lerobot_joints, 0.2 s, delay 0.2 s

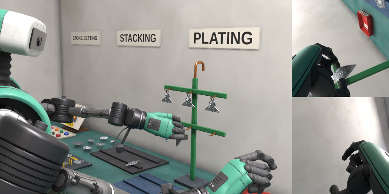R joints 34 102 -54 120 -56 -64 146, 549 -459 206, 93 -21 -30, 29 -9 95, 39, tips 15 9 115, 15 84 116, 7 43 74, -10 41 66, -21 39 59. L joints 84 33 -78 112 10 -57 -8, 624 -11 186, 91 24 -32, -26 97 0, 14, tips 17 -27 106, 18 -66 108, 6 -45 65, -10 -42 58, -22 -41 52. Torso joints 174. Base. Camera 28 -947 497, 44 88 -17, 90 -45 0
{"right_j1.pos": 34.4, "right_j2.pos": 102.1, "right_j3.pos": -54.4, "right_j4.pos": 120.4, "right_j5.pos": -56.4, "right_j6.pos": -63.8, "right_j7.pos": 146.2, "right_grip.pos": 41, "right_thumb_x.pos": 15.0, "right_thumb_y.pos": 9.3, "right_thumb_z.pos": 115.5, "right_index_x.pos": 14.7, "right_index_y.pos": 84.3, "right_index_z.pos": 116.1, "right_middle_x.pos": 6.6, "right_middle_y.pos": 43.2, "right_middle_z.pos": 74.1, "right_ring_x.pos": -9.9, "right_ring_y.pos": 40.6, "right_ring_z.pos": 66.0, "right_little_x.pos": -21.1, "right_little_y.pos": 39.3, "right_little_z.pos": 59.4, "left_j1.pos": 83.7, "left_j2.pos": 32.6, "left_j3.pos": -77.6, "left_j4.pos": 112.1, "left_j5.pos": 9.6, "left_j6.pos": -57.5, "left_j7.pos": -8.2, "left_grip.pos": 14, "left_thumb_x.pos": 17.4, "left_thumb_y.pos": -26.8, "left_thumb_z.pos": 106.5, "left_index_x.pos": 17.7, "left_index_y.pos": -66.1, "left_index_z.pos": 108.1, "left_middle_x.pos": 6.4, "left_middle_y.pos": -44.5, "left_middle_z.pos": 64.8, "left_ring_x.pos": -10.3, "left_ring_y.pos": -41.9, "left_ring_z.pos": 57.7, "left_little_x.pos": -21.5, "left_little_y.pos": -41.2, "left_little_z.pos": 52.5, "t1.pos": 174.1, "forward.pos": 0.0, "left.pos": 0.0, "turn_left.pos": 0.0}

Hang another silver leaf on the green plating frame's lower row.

{"right_j1.pos": 34.4, "right_j2.pos": 102.1, "right_j3.pos": -54.4, "right_j4.pos": 120.4, "right_j5.pos": -56.4, "right_j6.pos": -63.8, "right_j7.pos": 146.2, "right_grip.pos": 41, "right_thumb_x.pos": 14.9, "right_thumb_y.pos": 10.0, "right_thumb_z.pos": 115.1, "right_index_x.pos": 14.8, "right_index_y.pos": 83.9, "right_index_z.pos": 116.1, "right_middle_x.pos": 6.6, "right_middle_y.pos": 43.2, "right_middle_z.pos": 74.2, "right_ring_x.pos": -10.0, "right_ring_y.pos": 40.4, "right_ring_z.pos": 65.5, "right_little_x.pos": -20.8, "right_little_y.pos": 39.4, "right_little_z.pos": 59.3, "left_j1.pos": 83.3, "left_j2.pos": 32.6, "left_j3.pos": -77.6, "left_j4.pos": 109.8, "left_j5.pos": 9.2, "left_j6.pos": -55.1, "left_j7.pos": -8.5, "left_grip.pos": 0, "left_thumb_x.pos": 17.0, "left_thumb_y.pos": -28.9, "left_thumb_z.pos": 105.0, "left_index_x.pos": 18.4, "left_index_y.pos": -61.8, "left_index_z.pos": 106.2, "left_middle_x.pos": 6.4, "left_middle_y.pos": -44.6, "left_middle_z.pos": 64.9, "left_ring_x.pos": -10.5, "left_ring_y.pos": -42.1, "left_ring_z.pos": 57.4, "left_little_x.pos": -21.0, "left_little_y.pos": -41.1, "left_little_z.pos": 52.4, "t1.pos": 174.1, "forward.pos": 0.0, "left.pos": 0.0, "turn_left.pos": 0.0}
